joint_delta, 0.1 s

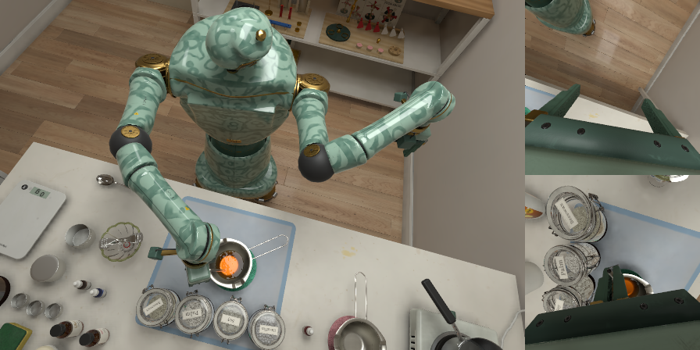R joints 126 -1 -101 48 -120 113 80, 690 -39 140, 15 -15 -98, -92 -37 -9, 5. L joints 125 -5 59 120 5 141 1, 318 473 240, 0 0 -100, 0 100 0, 110. Torso joints 124. Base. Camera 781 82 913, -45 4 -89, -8 99 9

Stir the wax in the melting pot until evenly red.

R495436496425501503488495 L501499499501499500500500 B500500500
